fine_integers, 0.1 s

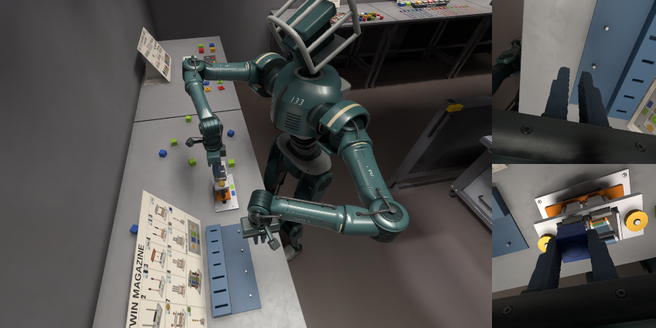R 414 -26 199, 1 1 -100, -40 -92 -1, 29. L 422 303 172, 0 2 -100, 94 -34 0, 12. Base. Camera 626 581 919, -34 -58 -74, -86 51 -1
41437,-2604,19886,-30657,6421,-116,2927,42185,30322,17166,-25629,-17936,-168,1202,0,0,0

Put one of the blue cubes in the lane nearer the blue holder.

40228,-1869,19386,-30882,5490,5,2341,42213,30302,17144,-25625,-17934,-170,1202,-15,6,-2
